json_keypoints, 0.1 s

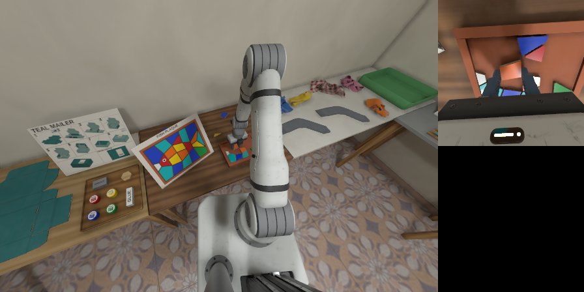R 507 -2 47, 0 0 -100, 33 -94 0, 38. Base. Camera -5 145 820, 56 -4 -83, -8 -100 0
{"arm": {"points": [507.1, -1.9, 167.1, 497.4, 25.5, 47.2, 516.5, -28.8, 47.0]}, "base": [0.0, 0.0, 0.000]}

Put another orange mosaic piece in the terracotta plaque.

{"arm": {"points": [507.3, -1.9, 161.3, 498.1, 23.8, 41.4, 516.3, -27.1, 41.3]}, "base": [-0.1, 0.0, 0.000]}
